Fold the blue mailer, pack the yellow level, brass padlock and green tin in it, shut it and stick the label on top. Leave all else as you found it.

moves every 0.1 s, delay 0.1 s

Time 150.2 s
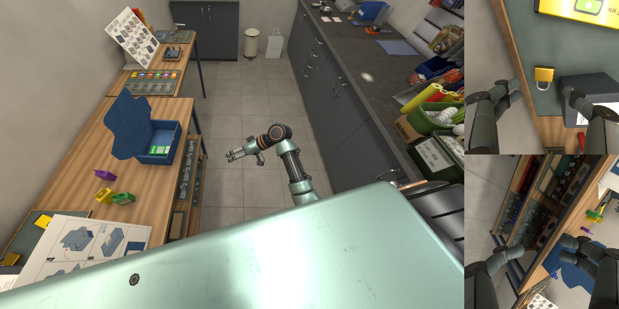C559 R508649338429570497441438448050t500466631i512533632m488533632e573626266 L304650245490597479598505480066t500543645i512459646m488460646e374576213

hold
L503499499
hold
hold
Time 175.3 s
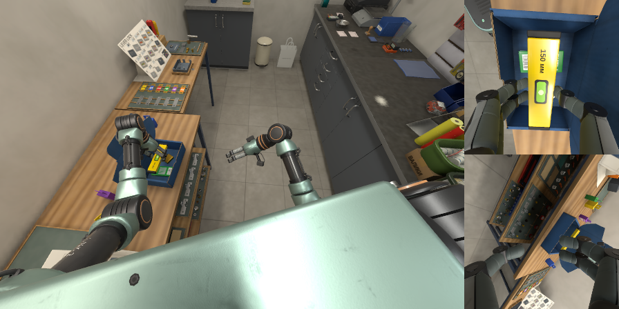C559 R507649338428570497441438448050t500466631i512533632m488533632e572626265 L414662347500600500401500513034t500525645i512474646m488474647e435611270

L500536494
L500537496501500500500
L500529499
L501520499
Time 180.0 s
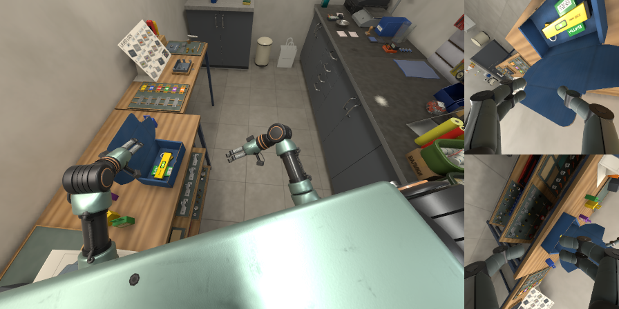C559 R507649338429570497441438448050t500466631i512533632m488533632e572626266 L410622330480564574430544444050t500534645i512467646m488467647e427624218

B510481531
B514476540
B517472547
B520467555
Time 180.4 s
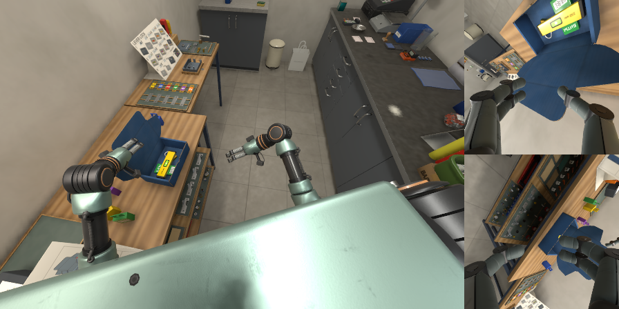C559 R507649338429570497441438448050t500466631i512533632m488533632e572626266 L410622331480564574430544444050t500534645i512467646m488467647e427624219

B522463562
B524459568
B525457572
B528454578
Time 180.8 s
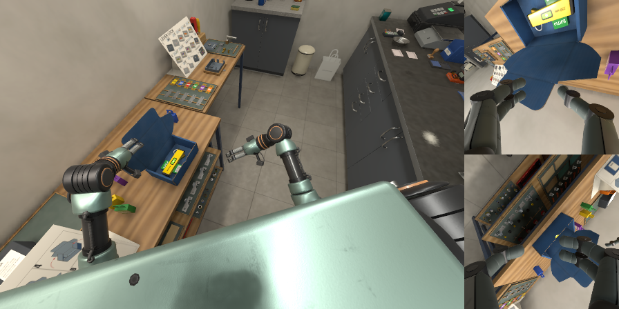C559 R507649338429570497441438448050t500466631i512533632m488533632e572626266 L410622330480564574430544444050t500534645i512467646m488467647e427624218

B529453581
B531451584
B531451584
B531451583
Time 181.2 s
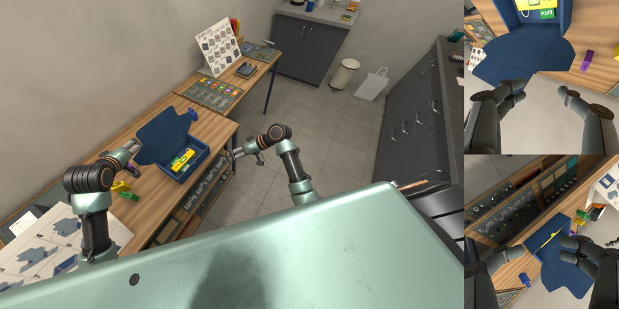C559 R507649338428570497441438448050t500466631i512533632m488533632e572626266 L410622331480564574430544444050t500534645i512467646m488467647e426624219

B531450584
B529452581
B528454579
B527456575
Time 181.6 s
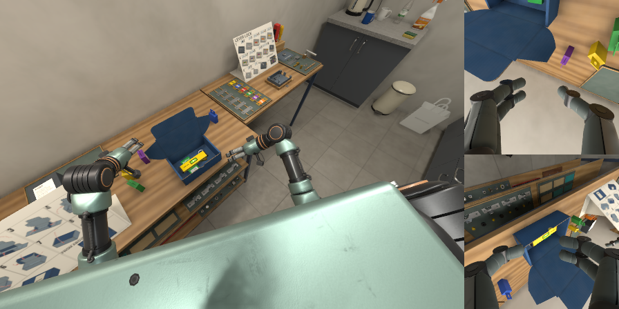C559 R507649338428570497441438448050t500466631i512533632m488533632e572626266 L410622330480564574430543444050t500534645i512467646m488467647e426624218

B525458570
B523461565
B520466558
B518470551
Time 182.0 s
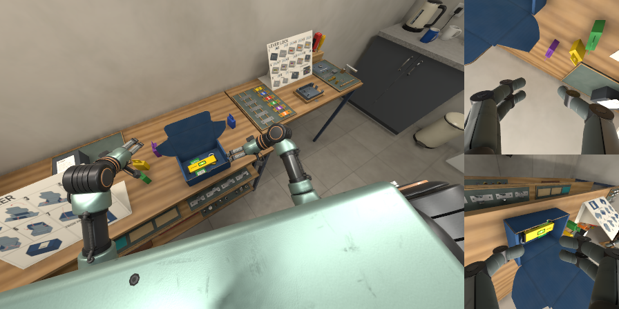C559 R507649338428570497441438448050t500466631i512533632m488533632e571626266 L410622330480564574430543444050t500534645i512467646m488467647e426624218

B515474544
B512479536
B509484527
B506489518
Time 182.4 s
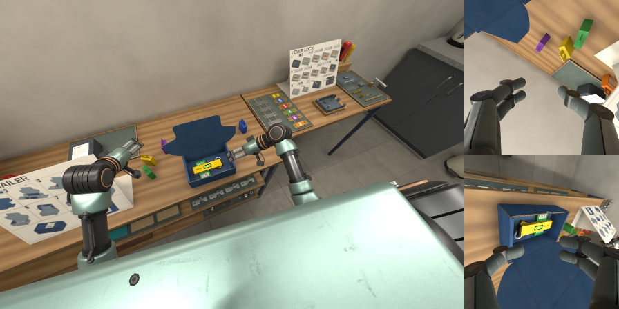C559 R507649338428570497441438448050t500466631i512533632m488533632e571626265 L410622330480564574430543444050t500534645i512467646m488467647e426624217

B503494508
hold
hold
hold
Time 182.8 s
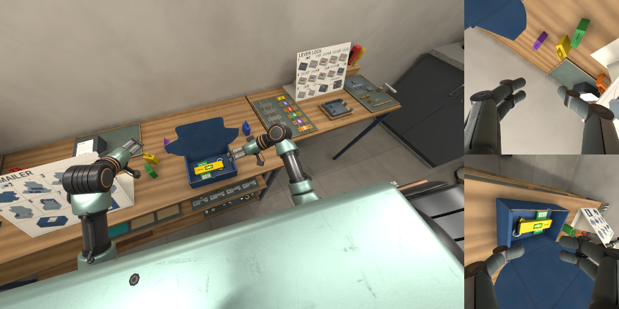C559 R507649338428570497441438448050t500466631i512533632m488533632e572626265 L410622330480564574430543444050t500534645i512467646m488467647e426624218

hold
hold
hold
hold
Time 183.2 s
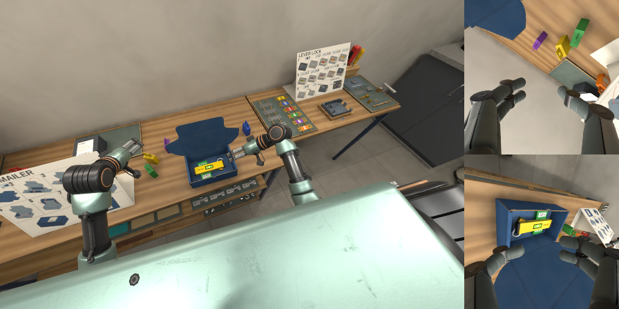C559 R507649338429570497441438448050t500466631i512533632m488533632e572626266 L410622330480564574430544444050t500534645i512467646m488467647e427624218

hold
Rt500499501m500501501
Rt500493506i500507506m500507506
Rt500480513i500521513m500521513
Rt500467513i500532513m500532513
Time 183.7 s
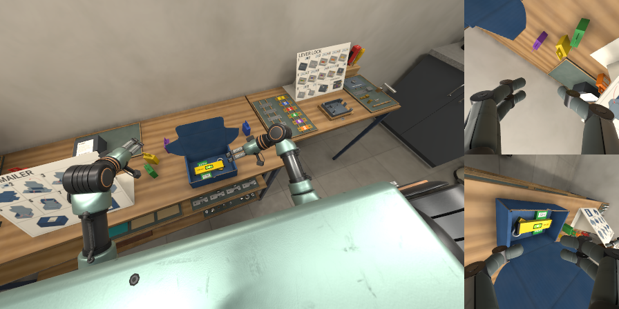C559 R507649338428570497441438448059t500462635i512537636m488538636e572626266 L410622330480564574430544444050t500534645i512467646m488467647e427624218

Rt500469507i500528508m500527508
Rm500515503
Rt500490499i500510500m500509500
hold
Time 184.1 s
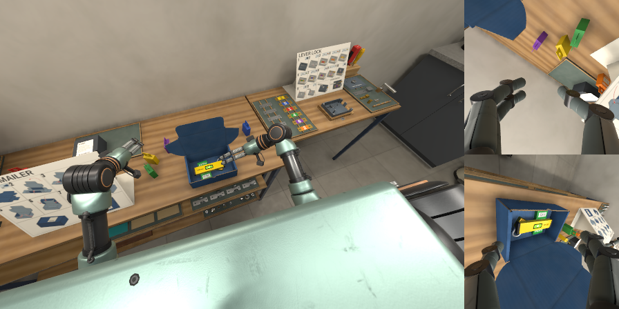C559 R507649338428570497441438448126t500427646i512571647m488570647e572626266 L410622330480564574430544444050t500534645i512467646m488467647e427624218

Rt500498500
Rm500501500
R501498500499501500500t500502500i500499500m500499500 L501499500500500499500
R501495503496503500500t500507503i500495502m500495502 L503498501499499495500
R502492506492506500500t500505500i500495500m500495500 L506497503497498491500
R503490509489508500500t500502500i500499500m500499500 L508496504496497488500
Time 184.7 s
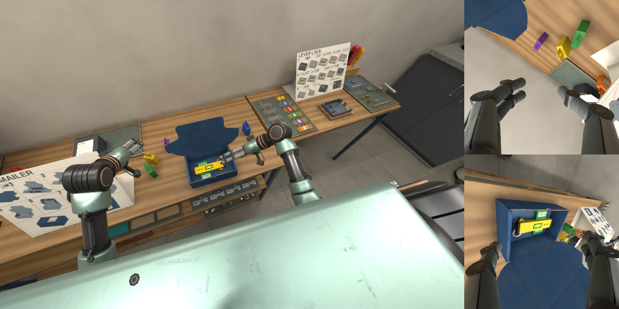C559 R507648339428570497440436451126t500427646i512573647m488572647e572626267 L410622331482565574431545443050t500534645i512467646m488467647e426624219

R503489510487510500500t500507502i500495502m500495502 L509496506496496486500
R503488511486510500500t500502499i500497499m500497499 L509496506496496486500
R503488510486510500500i500498499m500498499 L509496505496497485500
R503488510487510500500t500500498i500499498m500499498 L510496505496497485500
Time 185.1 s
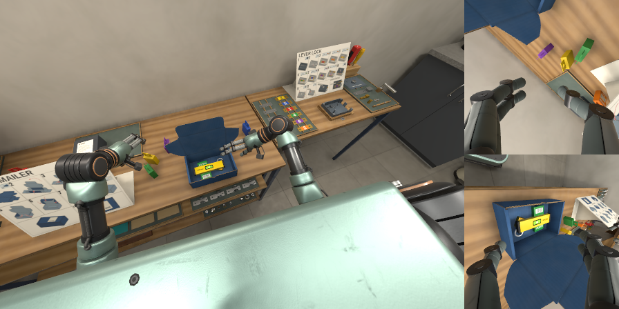C559 R508644343428569494435429471116t500434648i512567648m488567648e573624273 L414621333491572569444553437050t500534645i512467646m488467647e424624227

R503487510487510500500t500502499i500497499m500497499 L509496505495496486500
R503488510487510500500t500503500i500496500m500496500 L509496505495496486500
R503488510487510500500t500504500i500495500m500495500 L509496506495496486500
R503488509487509500500t500503500i500495500m500495500 L509496506495497486500
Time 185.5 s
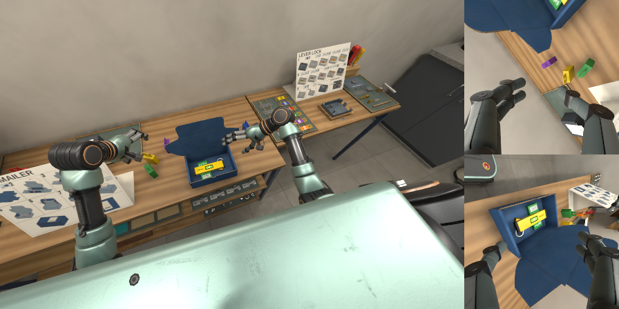C559 R510639348427568491433426495112t500435646i512564647m488563647e574622280 L418620335503577564459559430050t500534645i512467646m488467647e422622234

R504488509487510500500t500508500i500495500m500495500 L509496505495497486500
R503489510487510500500t500508500i500495500m500495500 L509496505495496486500
R503488510487510501500t500509500i500495500m500495500 L509496505495496486500
R503488509487509501500i500495500m500495500 L509497505495497487500
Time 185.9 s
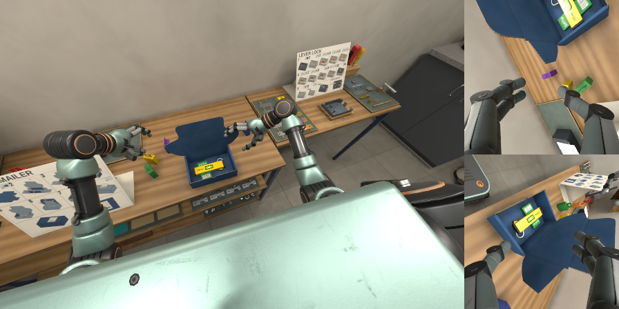C559 R511634352425566489434428520098t500442646i512558647m488558647e575620285 L422619338516580558476560424050t500534645i512467646m488467647e420620241

R504489509487509500500t500506500i500495500m500495500 L509497506495497487500t500499500m500501500
R503488509487510500500i500495500m500495500 L509496506494496486500t500494499i500504499m500504499
R502488510487510500500t500506500i500495500m500495500 L508496505494496486500t500499500i500501500m500501500
R501488509487509500500i500495500m500495500 L508496505494497487500
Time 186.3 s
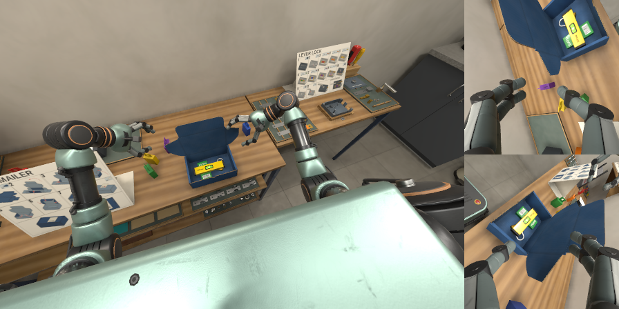C559 R512630356423563487438434542085t500450646i512552647m488552647e576617291 L426618341529580553492557418048t500533645i512468646m488468646e418618246

R501488509488509500500t500504500i500495500m500495500 L508496505494497487500
R501488509487510501500t500505500i500495500m500495500 L509496505494497486500
R500488510487510501500t500505500i500495500m500495500 L509497505494496486500
R499489509487509500500t500506500i500495500m500495500 L508497505494496487500
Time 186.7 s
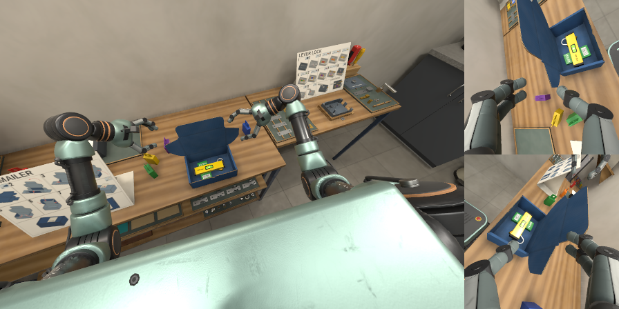C559 R512625361421560486446444563074t500455646i512546647m488546647e577615295 L430617343543577547507550413048t500533645i512468646m488468646e417616250

R498489508488509500500t500504500i500495500m500495500 L508497505494497487500
R496489508488509500500t500504500i500495500m500495500 L508497505493497487500
R495489508487509500500t500505500i500495500m500495500 L509497505493497486500
R495490507487508500500t500505500i500495500m500495500 L508497505494497487500
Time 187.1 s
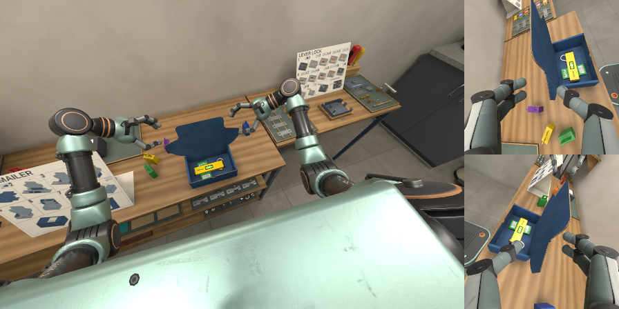C559 R511620365419557486456457579063t500461646i512541647m488540647e575612299 L434616346555572543520538410048t500533645i512468646m488468646e417614254

R494490506487508500500t500505500i500495500m500495500 L508498505494497487500t500499500m500501500
R493491506487508500500t500504500i500495500m500495500 L508498505493497487500t500494499i500504499m500504499
R492493505488508499500i500495500m500495500 L508499504493498487500t500499500i500501500m500501500
R491494504488507499500t500502499i500499500m500499500 L508499504493498487500t500494499i500505499m500505499
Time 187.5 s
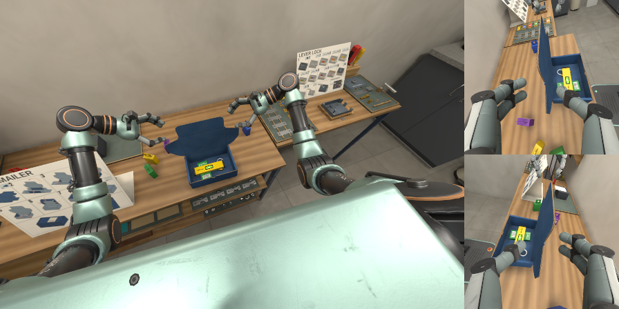C559 R509617368417554485466474590051t500467646i512535647m488535647e572610303 L437615348566564538530524408045t500531645i512469646m488469646e417613257

R491495502488507499500t500509498i500494499m500494499 L507500504494497487500t500502501i500500501m500499501
R492497501489506499500t500502500i500499500m500499500 L507501503494497489500i500499501
R494498500492505500500t500498500i500498500m500499500 L506501501495498492500
R497498500496503500500t500496501 L503499500498499495500m500499500
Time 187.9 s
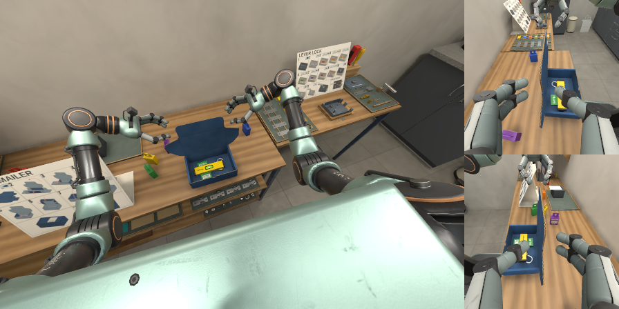C559 R505615370417553483475491596041t500472645i512531646m488530646e569609305 L441615350576555535537509407043t500530645i512470646m488470647e418612258

R499499499 L501499499
R500499499500500500500
hold
hold
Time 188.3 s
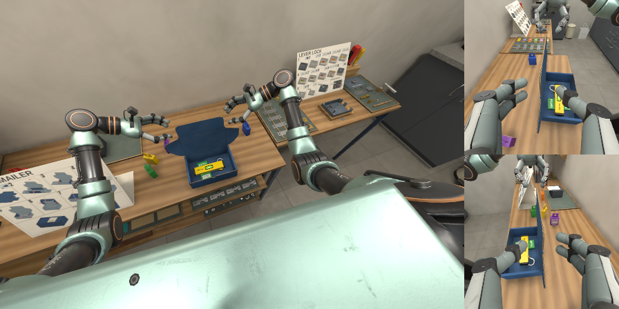C559 R504615370416552483477495597045t500468646i512531646m488531646e568609305 L442615350578552535538505408045t500531646i512470647m488469647e418612258

hold
hold
R500499498
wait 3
R495502497499500500500t500501500 L506503500499500500500t500498500i500501500m500501500
R489506495498500499500t500506499i500496500m500496500 L511507502t500494499i500504499m500504499
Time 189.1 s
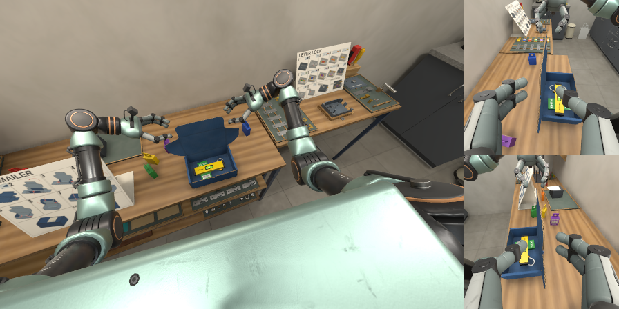C559 R504615370416552483477495597045t500468646i512531646m488531646e568609305 L442615350578552535538505408045t500531646i512470647m488469647e418612258

R486508495t500504500i500497500m500497500 L514508503499500500500t500496500i500503500m500504500
R486508496t500505499i500496500m500496500 L514508504t500494498i500505499m500505499
R488506496t500513497i500490498m500490498 L512507504t500487496i500511498m500511498
R491505496t500504500i500496500m500496500 L510505503t500496500i500504500m500504500
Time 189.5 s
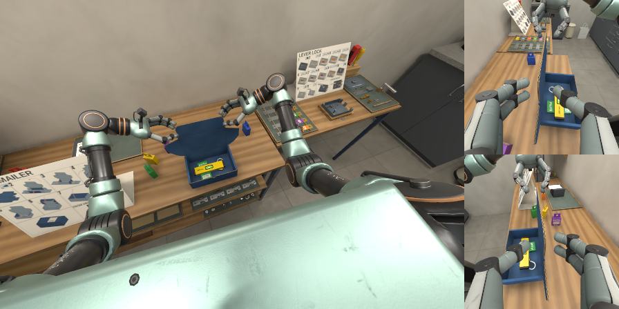C559 R498619368417552482477497597036t500474645i512527646m488527646e564610304 L447619352578552534538504407034t500525644i512474646m488474646e423614260

R492504497t500501501i500496501m500496501 L508504502i500503501m500503501
R493504497t500502500i500498500m500498500 L507503502t500498501i500502500m500502500
R496502498t500511497i500492498m500492498 L504502501t500501501i500501500m500501500
Rt500499500i500499500m500499500 Lt500495499i500504499m500504499
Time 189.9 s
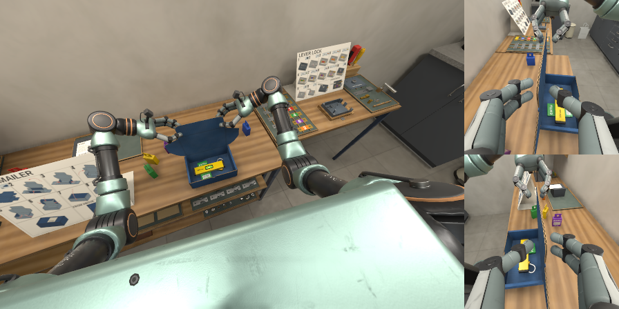C559 R494621367417553482477497597024t500480644i512521646m488521646e561611303 L451621354578552534538504407024t500520645i512479646m488479646e426615261

R500499499t500495502 Lt500502501i500499501m500499501
Rt500499502i500499501m500499501 Lt500498501i500502501m500502501
Ri500497501m500497501 Lt500497501i500503501m500503501
Rt500505500i500496500m500496500 Li500505500m500505500
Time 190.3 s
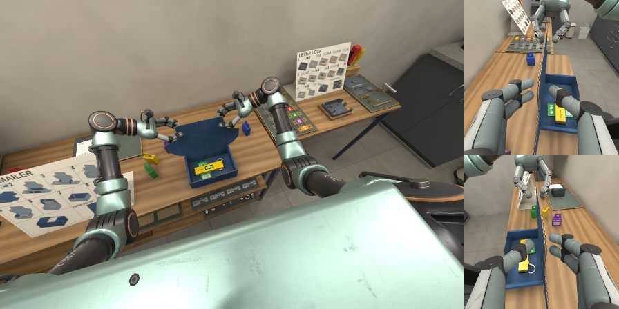C559 R494621368417553483477497597021t500481645i512519646m488519646e560611302 L451621354578552534538504407022t500519645i512480647m488480647e426615261

Rt500505500i500495500m500495500 Lt500495500i500505500m500505500
Rt500505500i500495500m500495500 Lt500495500i500505500m500505500
Rt500505500i500495500m500495500 Lt500495500i500505500m500505500
Rt500505500i500495500m500495500 Lt500495500i500505500m500505500
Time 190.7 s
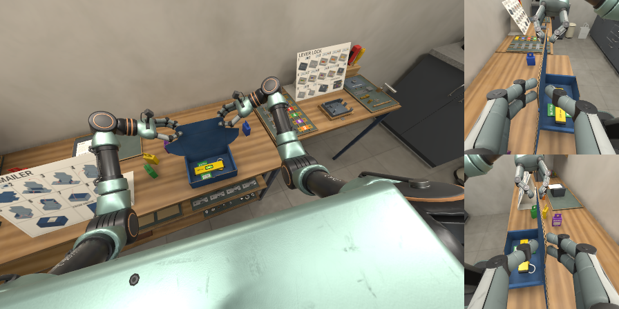C559 R494621368417553483477497597010t500487645i512513647m488514647e560611302 L451621354578552534538504407010t500513646i512486647m488486647e426615261

Rt500505500i500495500m500495500 Lt500495500i500505500m500505500
Rt500505500i500495500m500495500 Lt500495500i500505500m500505500
Rt500504500i500495500m500495500 Lt500496500i500506500m500506500
Rt500504498i500496498m500496498 Lt500495497i500504498m500504498
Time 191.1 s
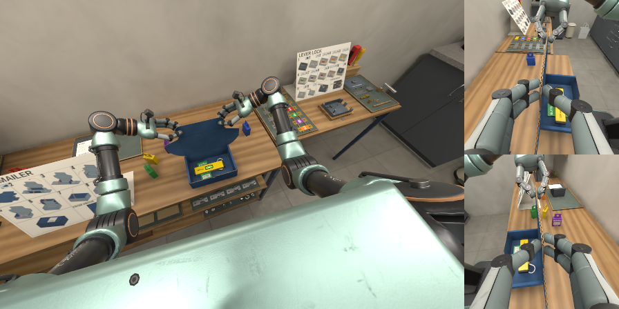C559 R494621368417553483477496597000t500492646i512509647m488509647e560611302 L451621354578552534538504407000t500509646i512491647m488491647e426615261

Rt500514492i500489494m500489494 Lt500486492i500511494m500511494
Rt500522486i500483490m500483490 Lt500477485i500517490m500517490
Rt500524485i500481490m500481490 Lt500475485i500518490m500519490
R501499498501500501500 L500498498501500500500
R501498497507498502500 L500498497507503503500i500518491
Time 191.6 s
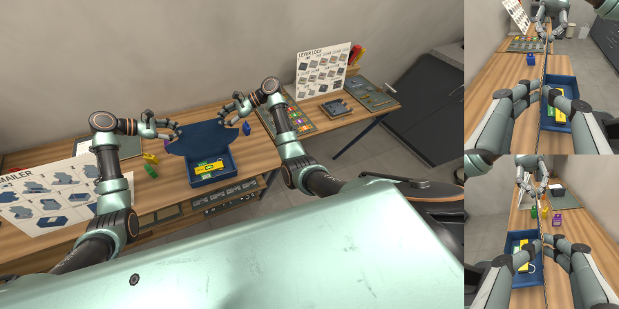C559 R494621367417552482477497597000t500494644i512507646m488508646e560611302 L451621354578552534538504407000t500507645i512493646m488493646e427615261

R502499496513495503500 L501499495513505505500
R502499495516493503500 L501499494515506506500
R502499494517493504500 L501499494515506506500
R502499494517495504500 L501499494516506507500i500520490
